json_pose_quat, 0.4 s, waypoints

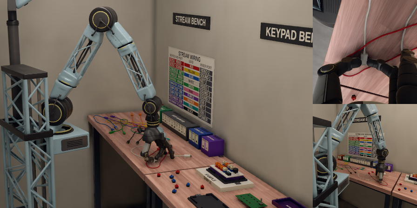R 422 -318 11, 6 1 -100, 98 18 6, 12, tips 0 -20 158, 30 109 170, 0 15 160, -30 96 175. Base. Camera -902 -2157 818, 57 79 -23, 81 -59 1
{"arm": {"position": [0.422, -0.318, 0.011], "rotation": [0.021, 0.641, 0.767, 0.022], "gripper": 0.012, "thumb": [0.000, -0.020, 0.158], "index": [0.030, 0.109, 0.170], "middle": [0.000, 0.015, 0.160], "ring": [-0.030, 0.096, 0.175]}, "base": [0.000, 0.000, 0.000]}

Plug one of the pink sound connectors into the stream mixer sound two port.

{"arm": {"position": [0.422, -0.318, 0.008], "rotation": [0.016, 0.641, 0.767, 0.017], "gripper": 0.019, "thumb": [0.000, -0.025, 0.158], "index": [0.030, 0.110, 0.170], "middle": [0.000, 0.019, 0.159], "ring": [-0.030, 0.097, 0.175]}}
